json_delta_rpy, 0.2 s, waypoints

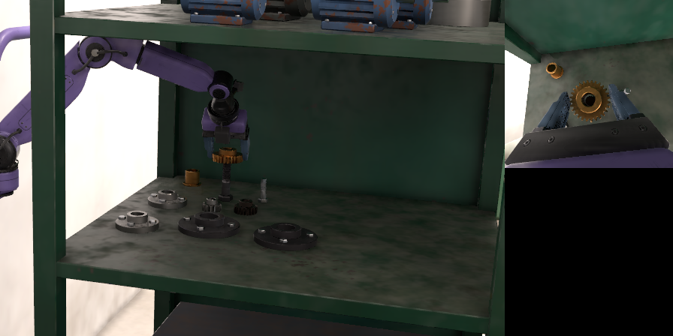R 550 268 1097, -5 60 -80, 100 9 0, 72. Camera 1018 -1588 1514, -21 95 -23, 97 23 5

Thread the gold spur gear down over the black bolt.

{"arm": {"position": {"x": 0.0, "y": 0.0, "z": -4.0}, "rotation": {"roll": 0.1, "pitch": 0.0, "yaw": 0.0}, "grip": 0.60}}
